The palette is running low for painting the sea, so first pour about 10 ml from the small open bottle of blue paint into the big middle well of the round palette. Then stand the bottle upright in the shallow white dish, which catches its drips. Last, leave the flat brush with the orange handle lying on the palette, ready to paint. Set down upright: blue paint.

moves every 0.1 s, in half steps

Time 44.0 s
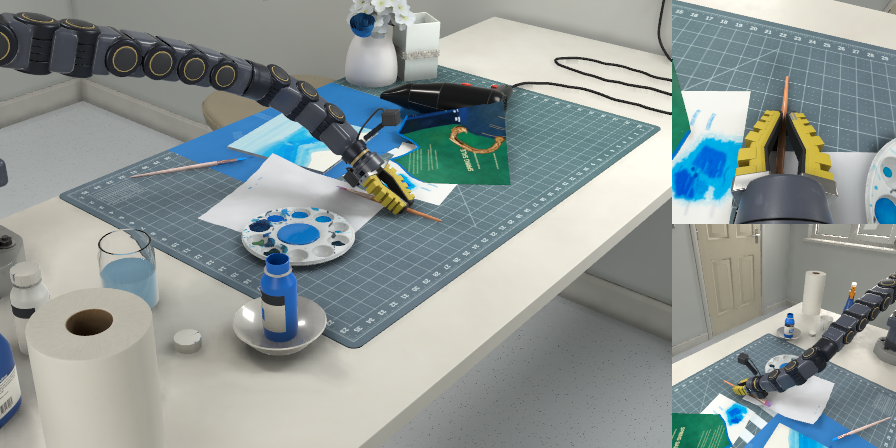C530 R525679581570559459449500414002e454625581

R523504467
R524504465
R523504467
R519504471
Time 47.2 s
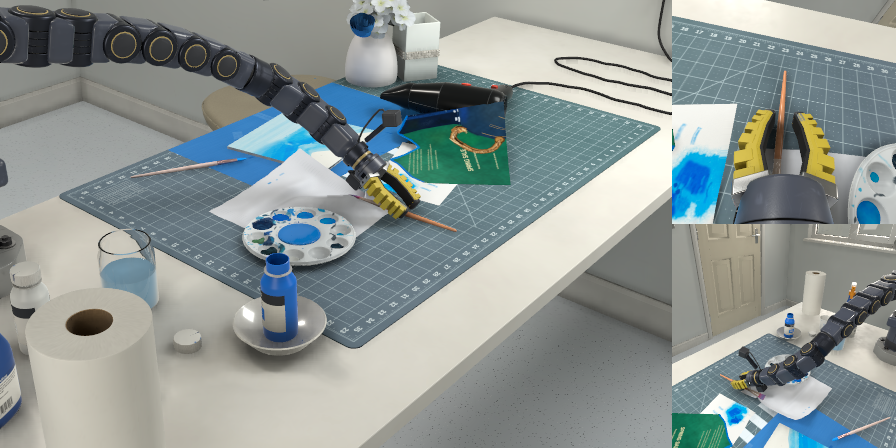C530 R526677576571556457448500415022e455620579

hold
R495500503
R492500506498500499500
R491500508
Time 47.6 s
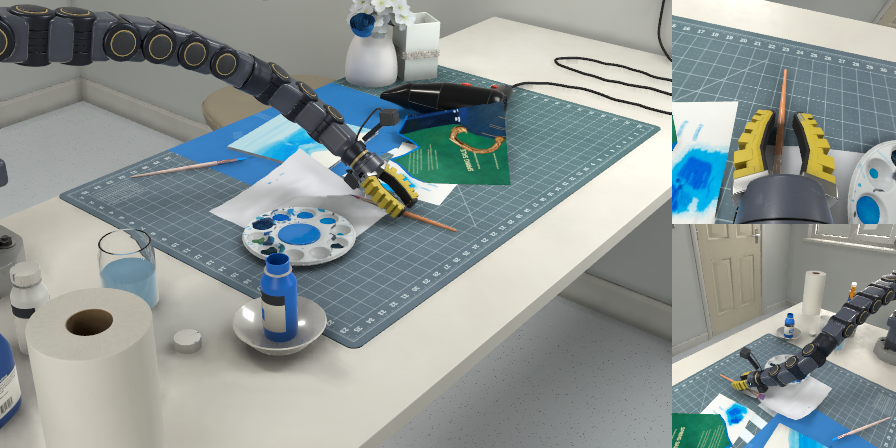C530 R525677577571555456448500415022e455620580

R491502508
R491502508
R491502508498500499500
R492500506
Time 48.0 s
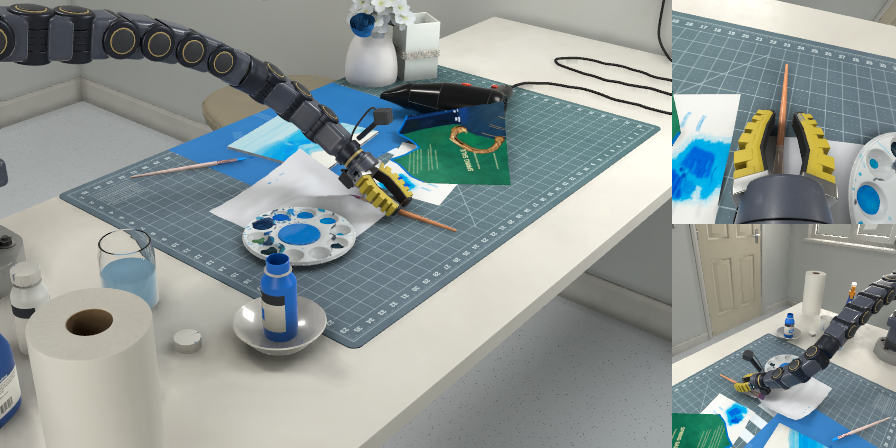C530 R522677579571555456448500415022e454620581

R493502505
R496506502
R499508502
R500510500
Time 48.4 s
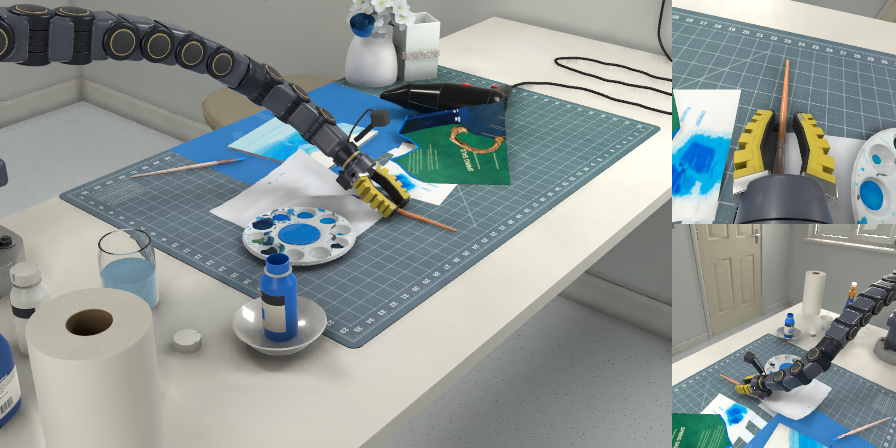C530 R522679579571555456448500415022e453621582

R501510498
R501508498
R500500500
hold
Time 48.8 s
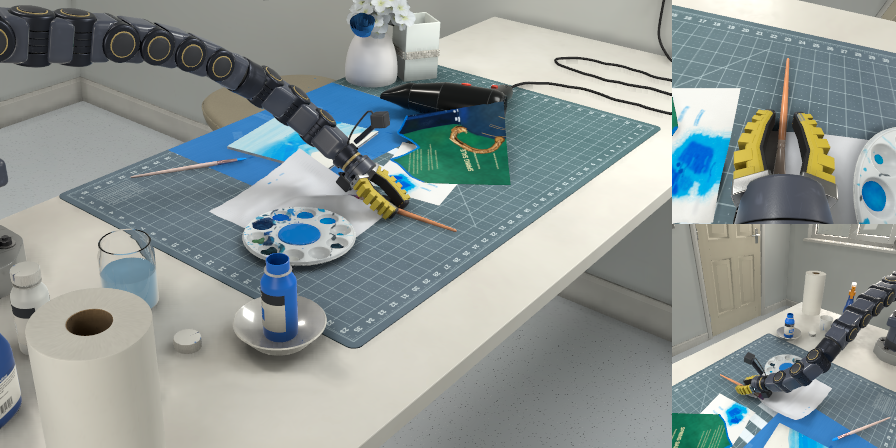C530 R522679579571555456448500415022e453622582

hold
hold
hold
hold
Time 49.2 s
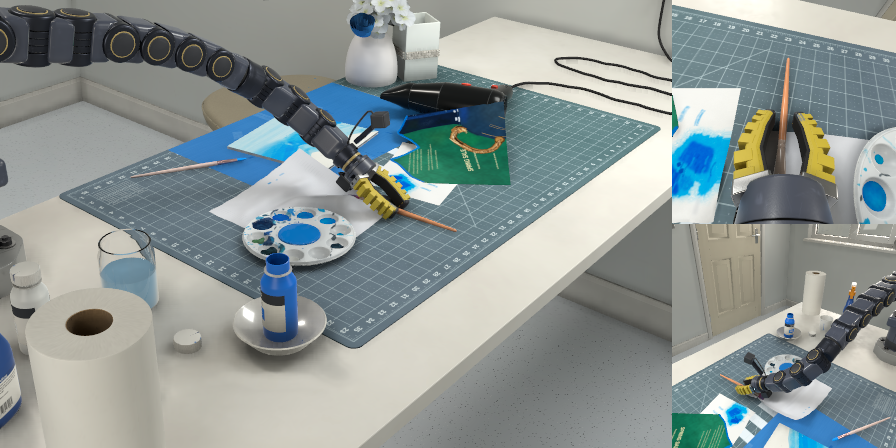C530 R522679579571555456448500415022e453622582

R500504497
R500508497500500500490
R500508497500500500490
R500508497500500500490
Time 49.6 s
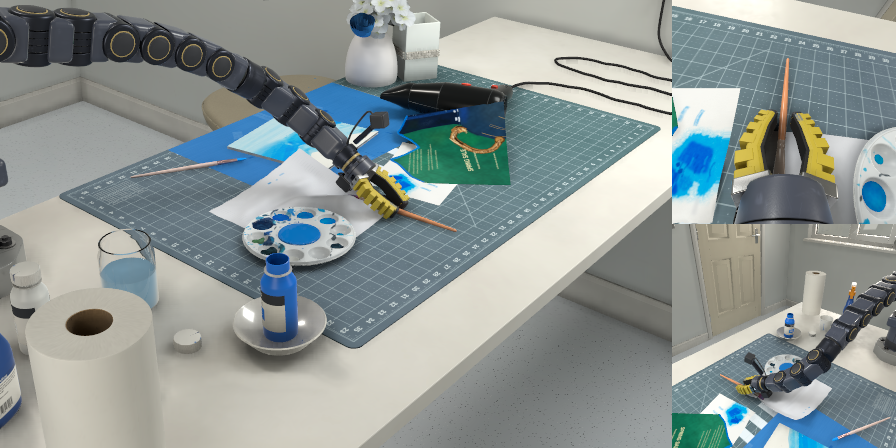C530 R522679579572554456448500415017e453622582

R501508498500500500492
R501508498500500500492
R501508498502500501492
R500508500502500501491
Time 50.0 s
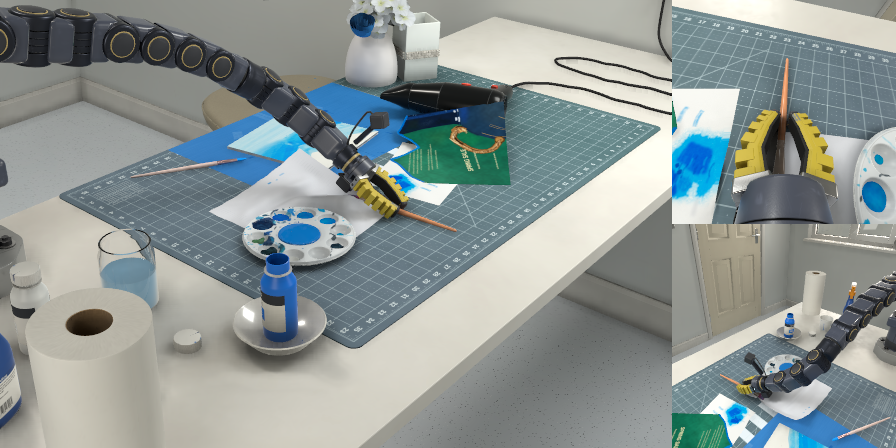C530 R522679579571554456447500415010e453622582

hold
hold
hold
hold
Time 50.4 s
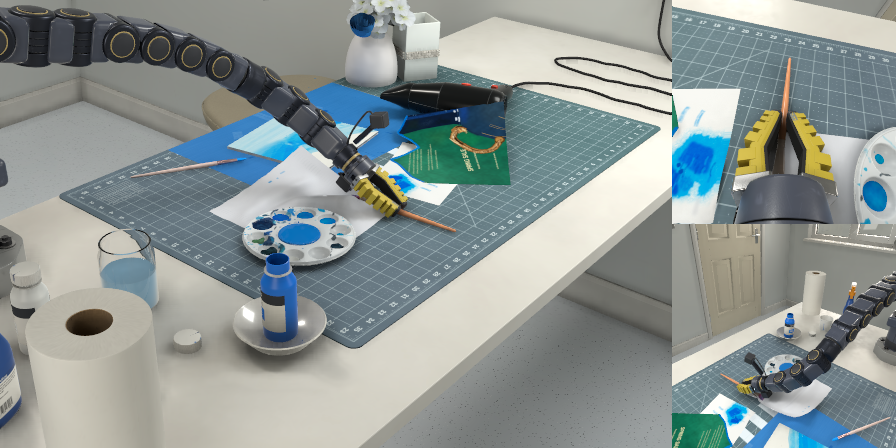C530 R522679579572554456448500415003e453622582

hold
hold
hold
hold
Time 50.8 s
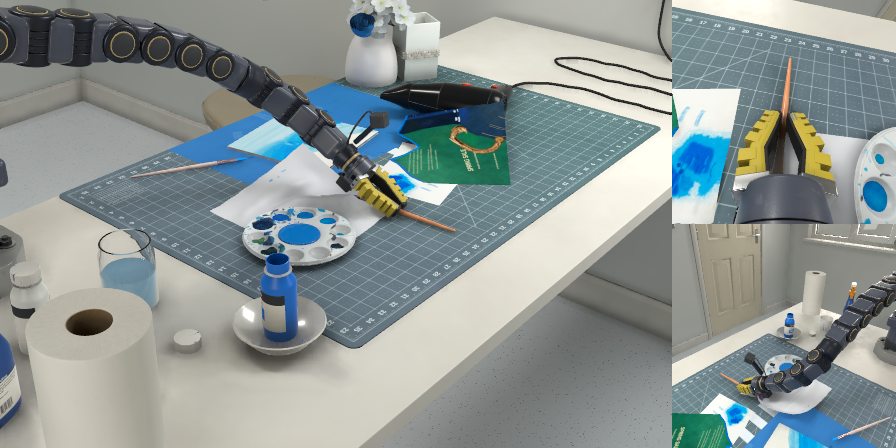C530 R522679579572554456448500415003e453622582

hold
hold
hold
hold
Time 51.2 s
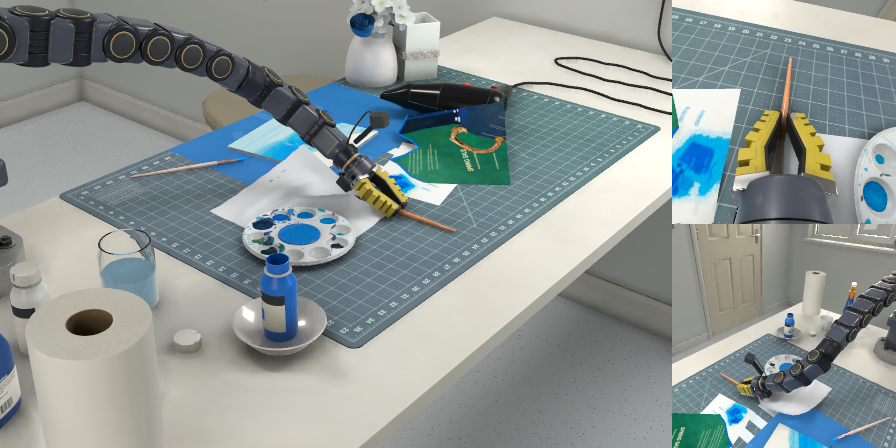C530 R522679579572554456448500415003e453622582

hold
hold
hold
hold
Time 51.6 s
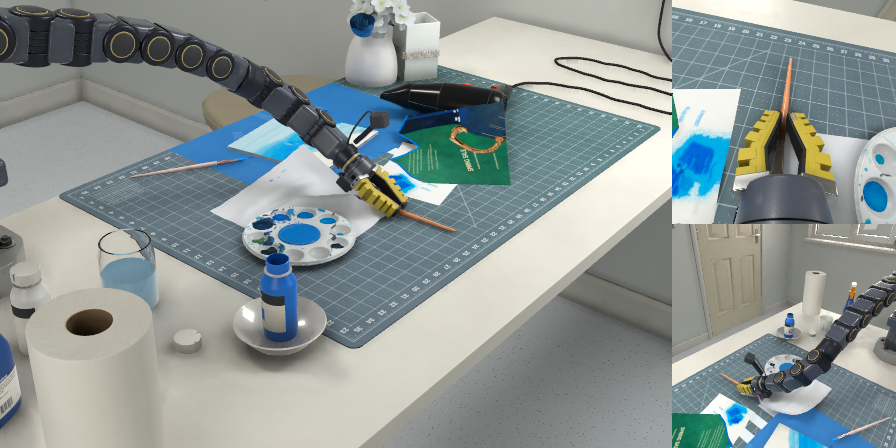C530 R522679579572554456448500415003e453622582

hold
hold
hold
hold
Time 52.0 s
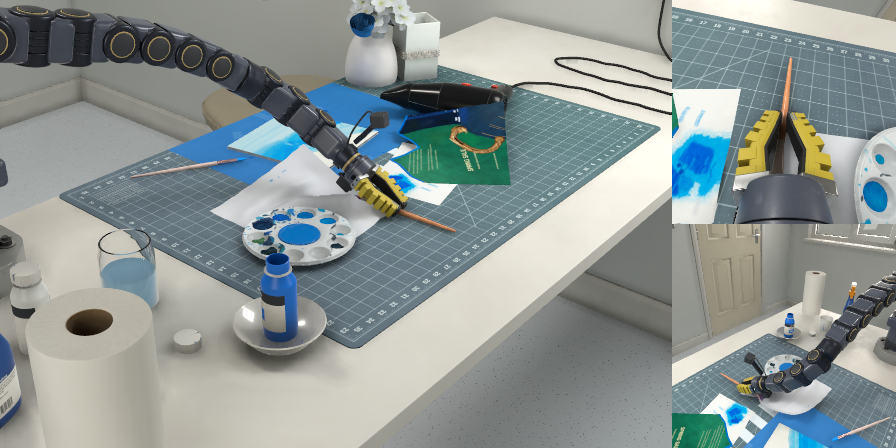C530 R522679579572554456448500415003e453622582

hold
hold
hold
hold
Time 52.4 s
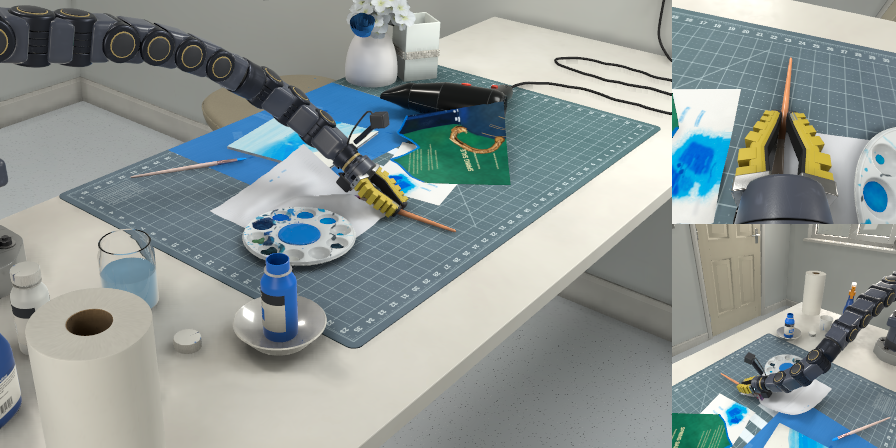C530 R522679579572554456448500415003e453622582

hold
R500500497
R500492497
R501482498
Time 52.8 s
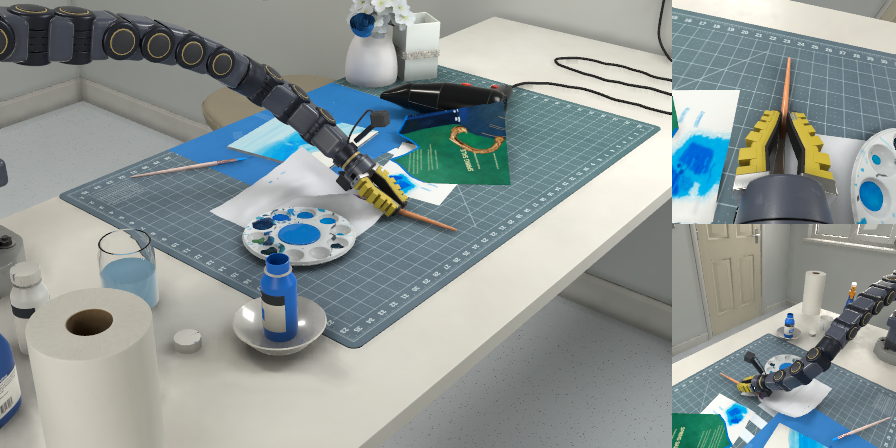C530 R522678579571555456448500415002e453621582

R499476502
R499472502
R502468501
R502468501
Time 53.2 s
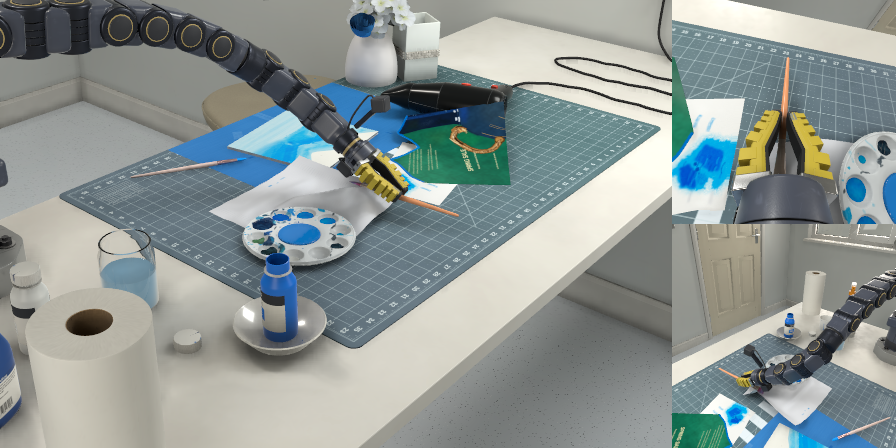C530 R522672579571555456448500415002e453614582

R500472500
R500484500
hold
hold
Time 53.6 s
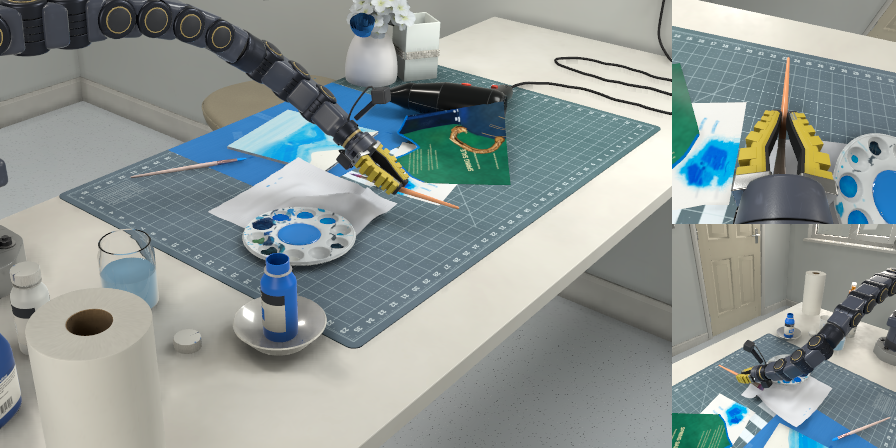C530 R522669579571555456448500415002e453611582

R500498500
hold
hold
hold
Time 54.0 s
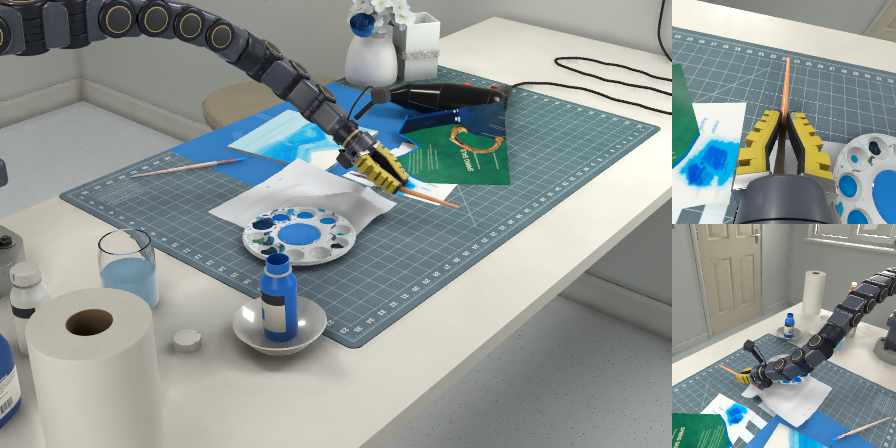C530 R522669579571555456448500415002e453610582

hold
hold
hold
hold
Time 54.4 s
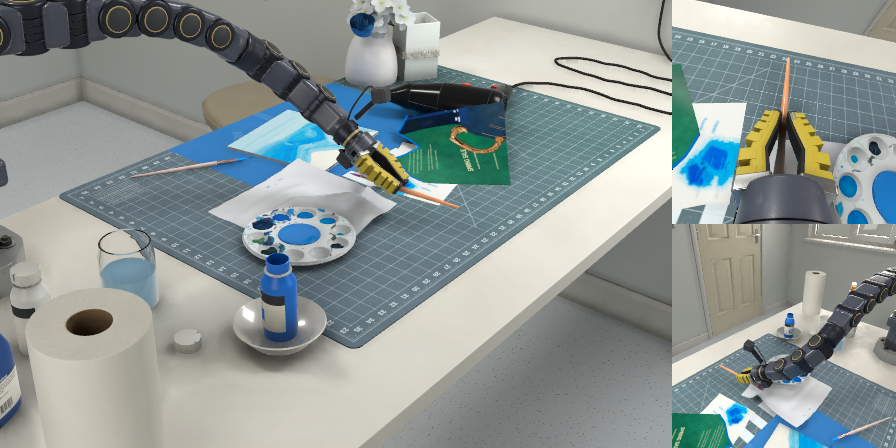C530 R522669579571555456448500415002e453610582

hold
hold
hold
hold
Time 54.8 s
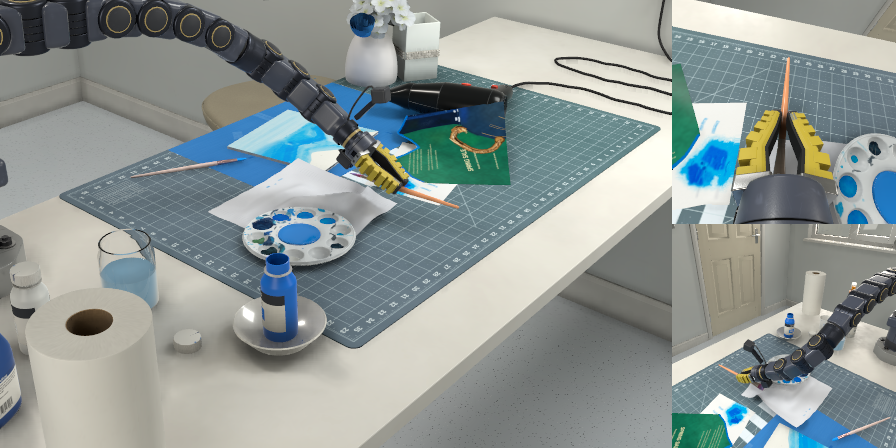C530 R522669579571555456448500415002e453610582

hold
R500498500
R491486495
R481474489
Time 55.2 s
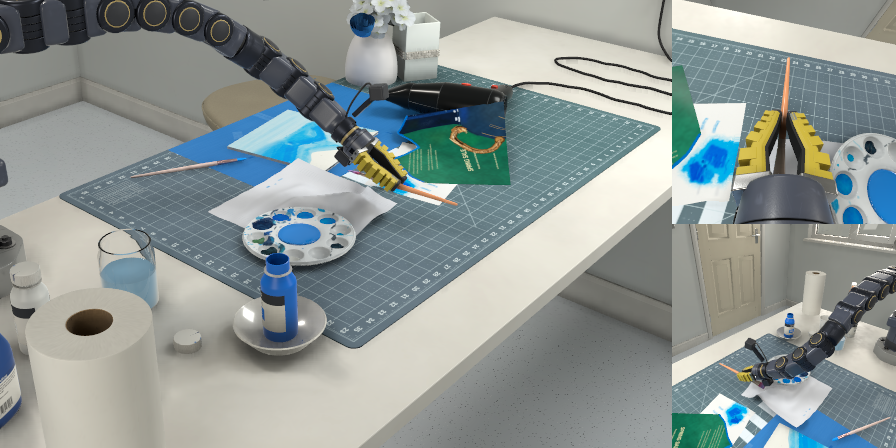C530 R520666578572554456448500415002e453608582

R467472480
R460476476
R472484484
R490494494
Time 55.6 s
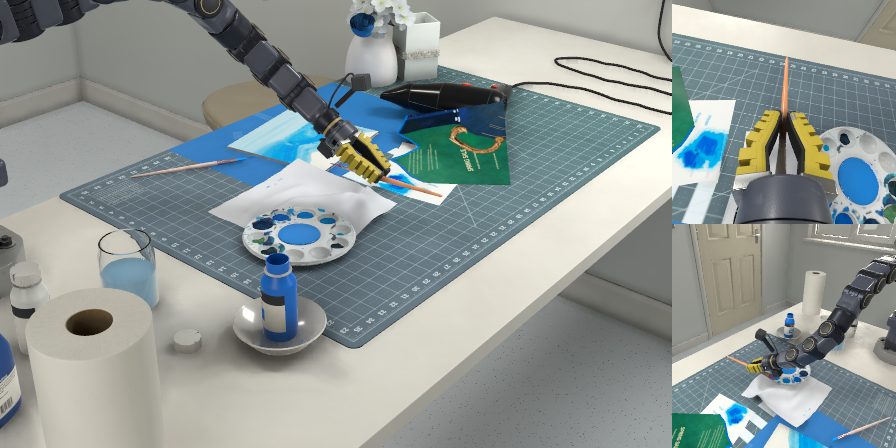C530 R514662575572554456448500415002e450598582

hold
hold
R493502496
R483502489
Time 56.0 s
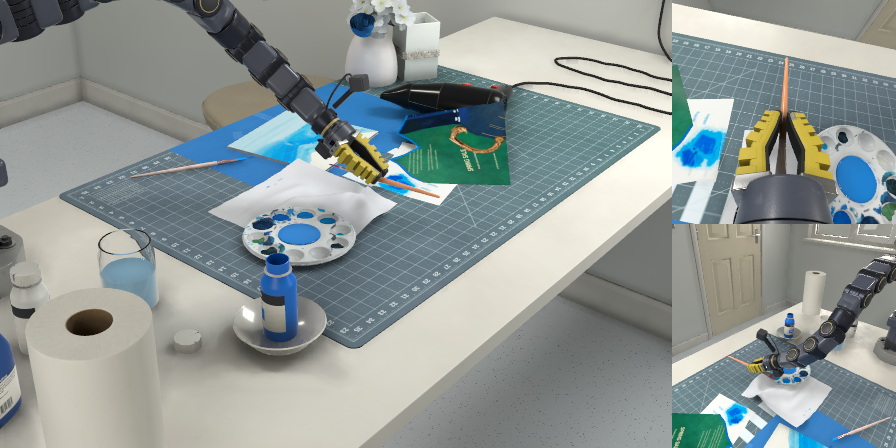C530 R513662574572555456448500415002e449598582

R470504480
R460506474
R453508468
R452512467
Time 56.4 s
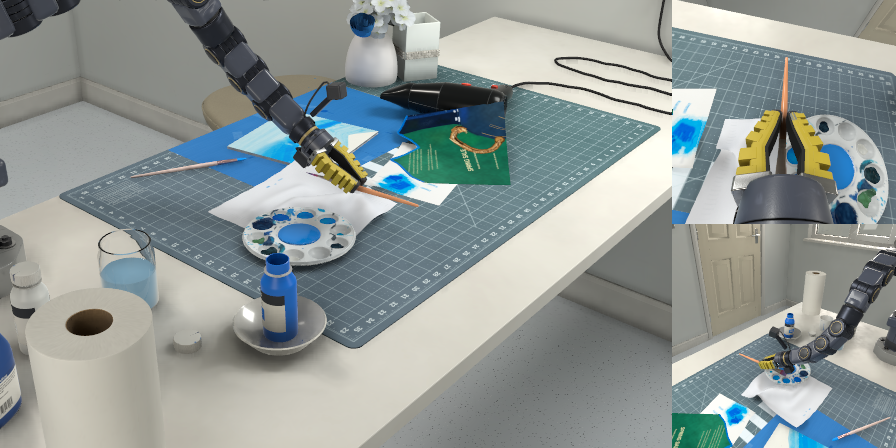C530 R504664568572554456448500415002e445595581

R456522471
R467528477
R476532485
R484530491
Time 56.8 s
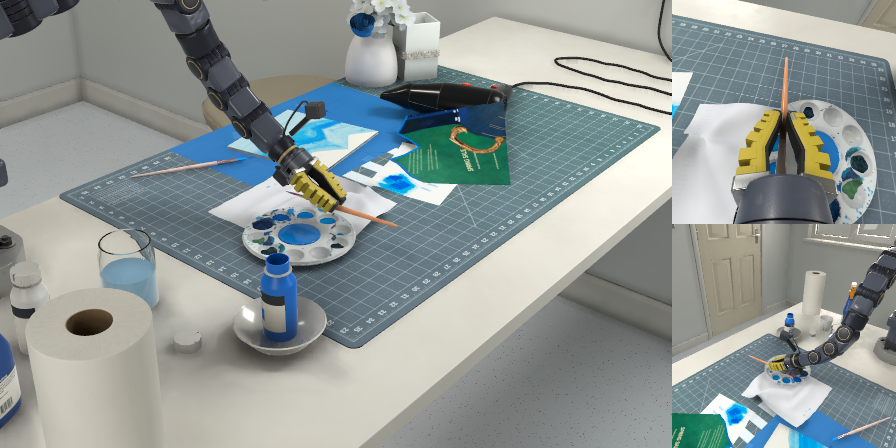C530 R497670563571555456448500415002e442597581

R490524494
R493516496
R496508499
R500502500
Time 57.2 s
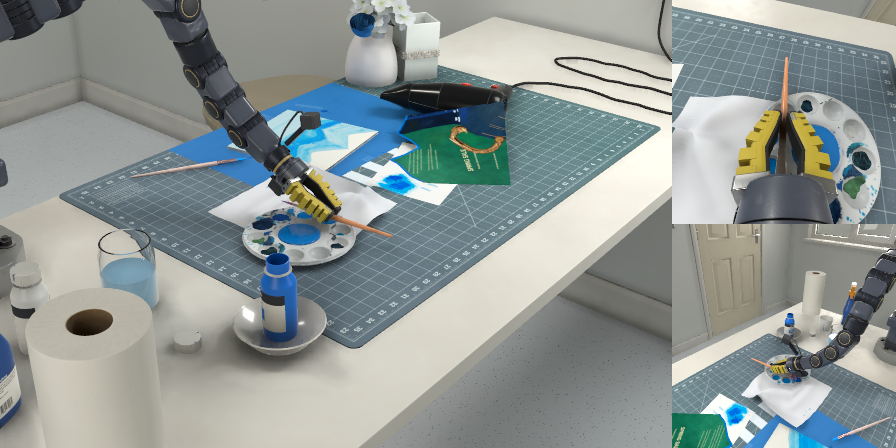C530 R495673562571555456447500415002e441600581

hold
hold
R500500500
R500506500
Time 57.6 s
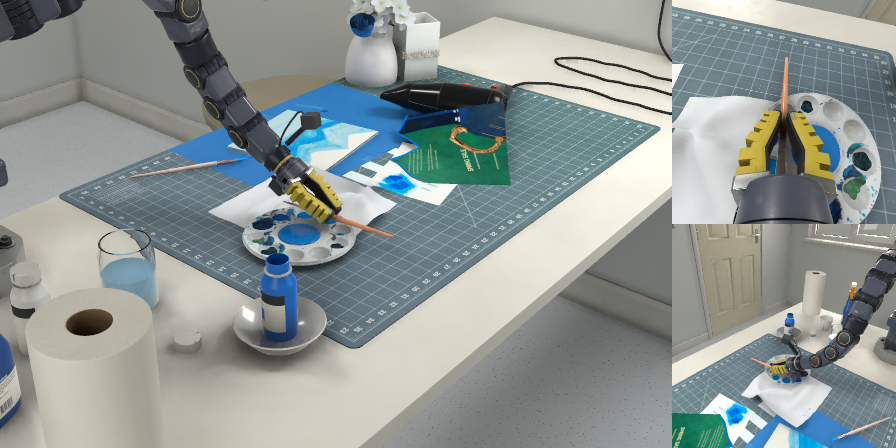C530 R496673562571555456447500415002e441600581

R500510500
R500510500
R500508500
R502506501
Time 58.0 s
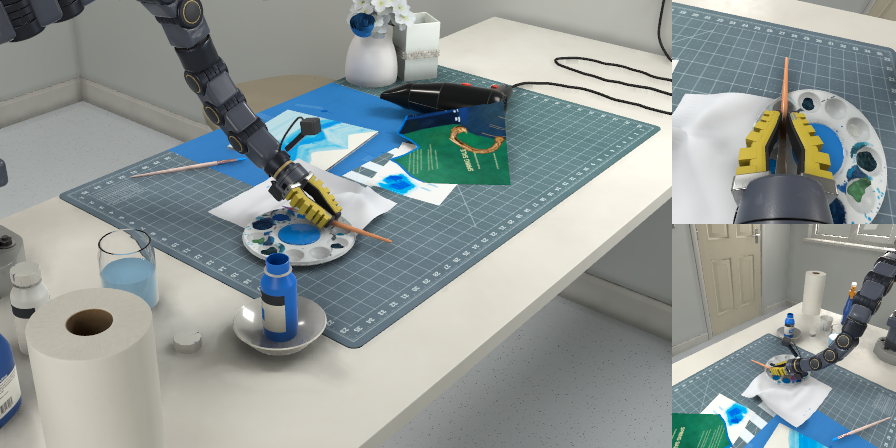C530 R496675562571555456447500415002e442602580

R502504501
R500504500
hold
R500500500
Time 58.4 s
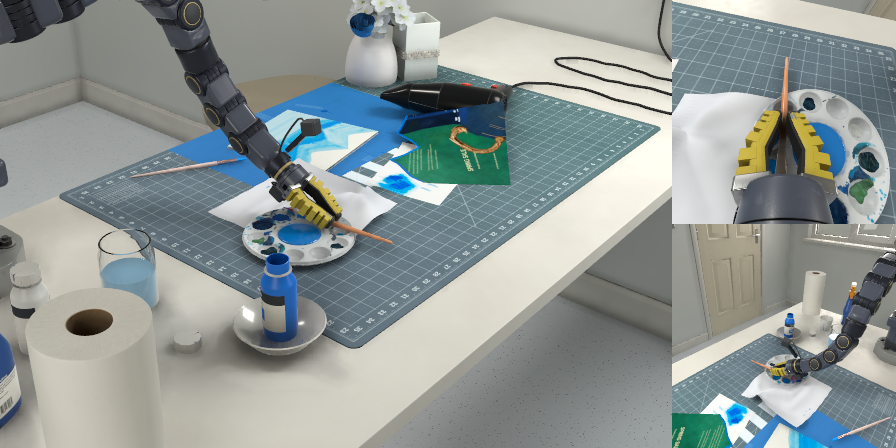C530 R496675562571554456447500415002e442603580

hold
hold
hold
hold
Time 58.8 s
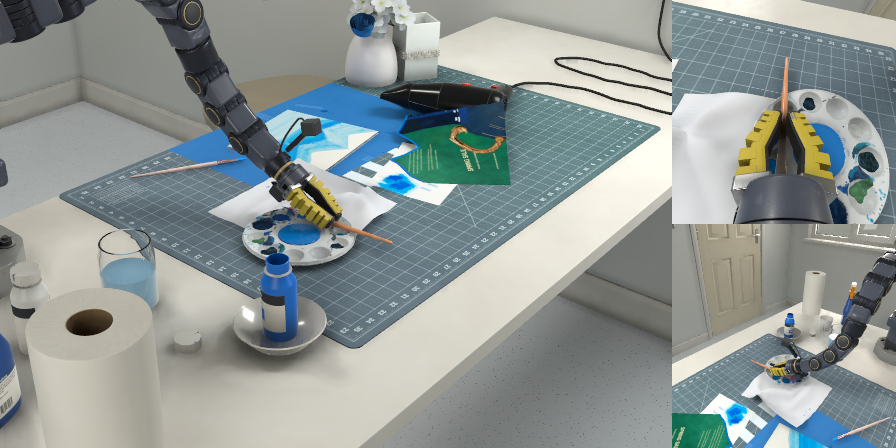C530 R496675562571555456447500415002e442603580

hold
R500500500500500500510
hold
hold
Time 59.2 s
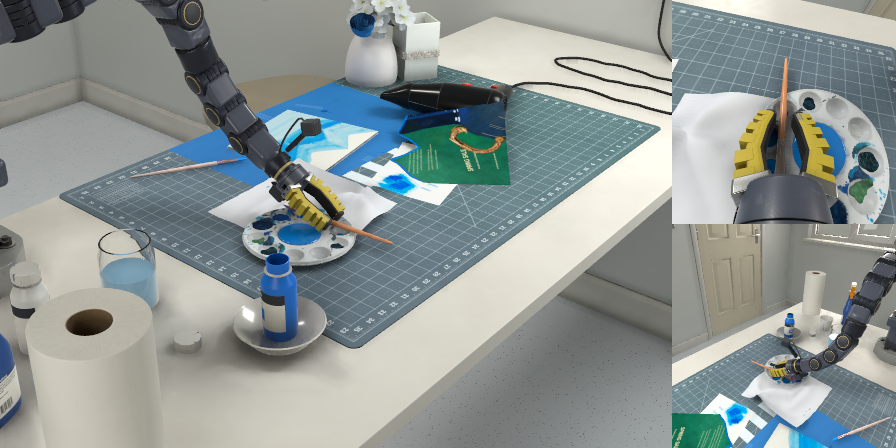C530 R496675562571555456447500415019e442603580

hold
hold
hold
hold
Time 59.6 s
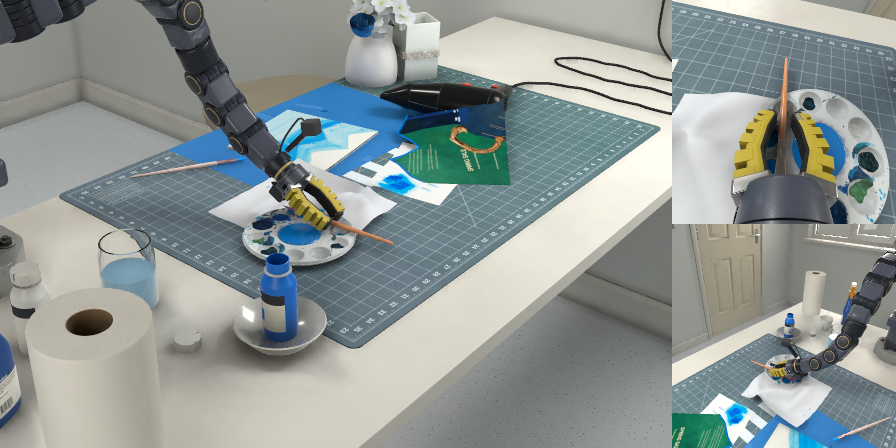C530 R496675562571555456447500415018e442603580

hold
R500492500500500500504
R499482502500500500522
R493464505
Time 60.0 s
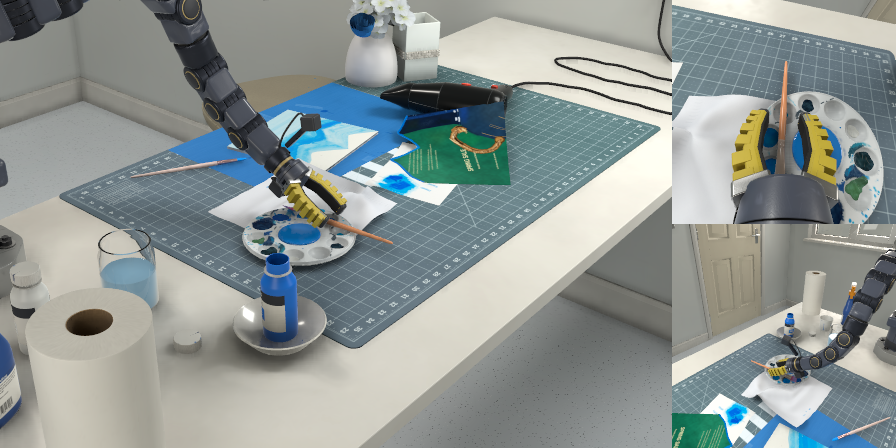C530 R495673563571555456448500415041e442601581

R485446508500500500522
R476428513
R468416520498500499503
R465418523
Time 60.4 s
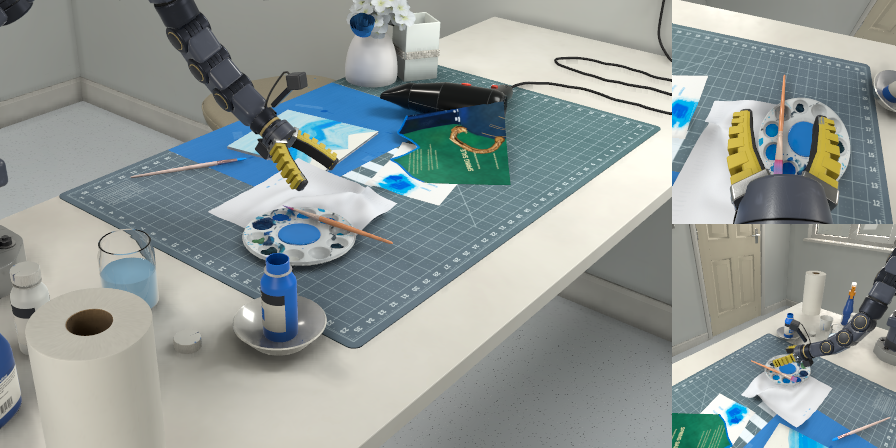C530 R490656566572554456448500415061e434587584

R468426520499502502500
R476444516
R484466510
R492484504
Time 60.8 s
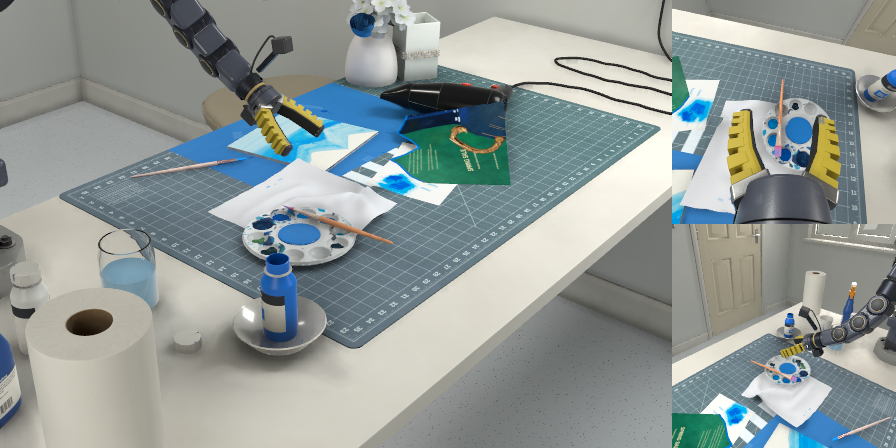C530 R485646569571554456447500415061e427576586

hold
R500500500
hold
hold
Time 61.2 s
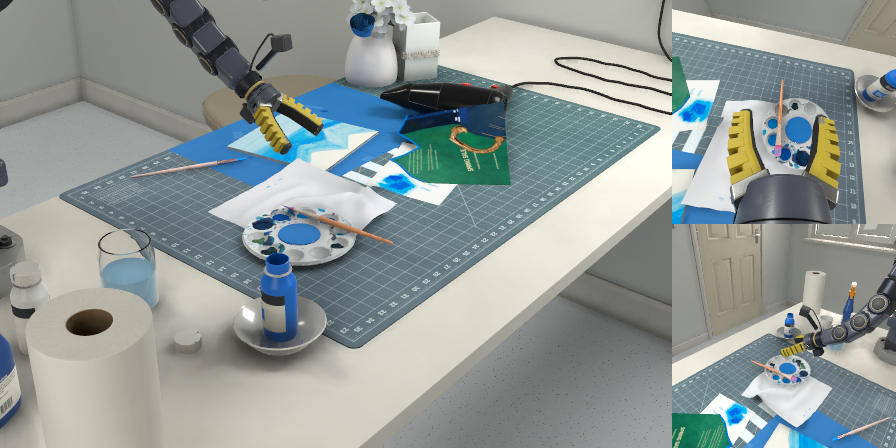C530 R485646569571554455447499415061e427575586

hold
hold
hold
hold
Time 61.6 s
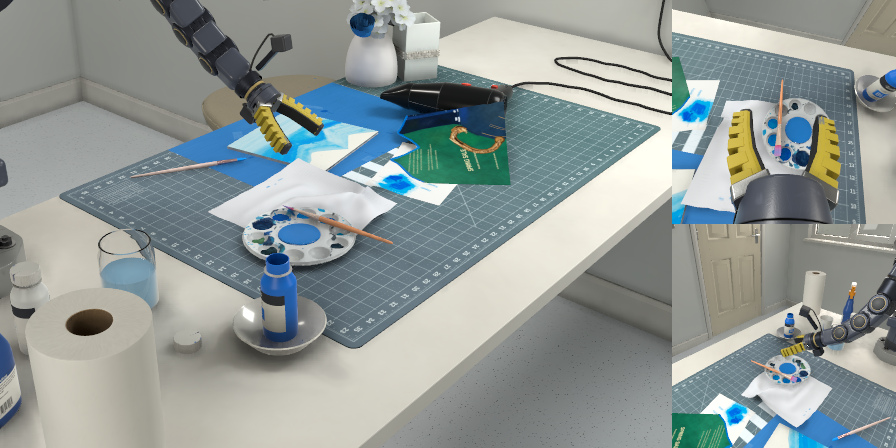C530 R485646569571554455447499415061e427575586

hold
hold
hold
hold
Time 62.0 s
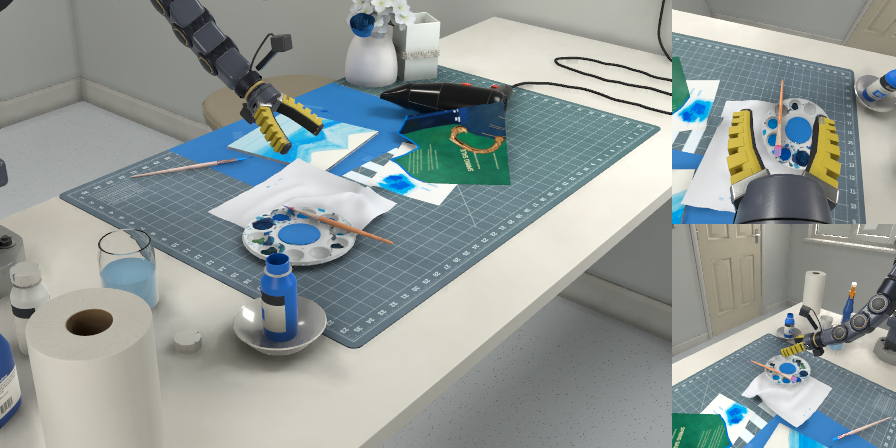C530 R485646569571554455447499415061e427575586

hold
hold
hold
hold
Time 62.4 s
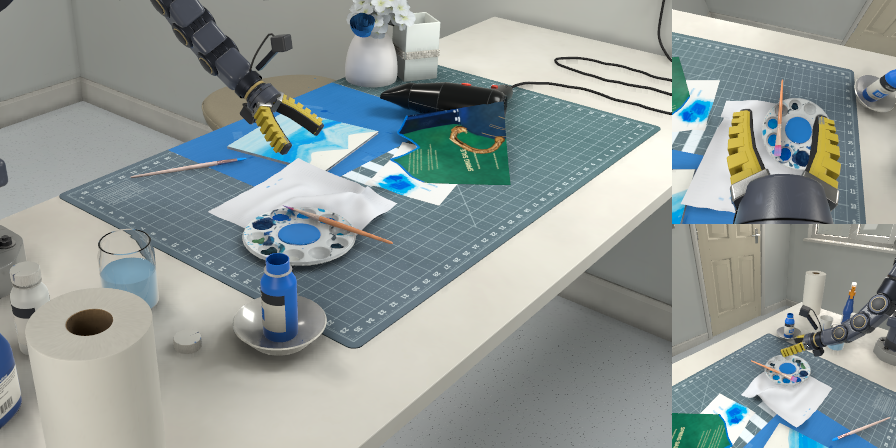C530 R485646569571554455447499415061e427575586

done
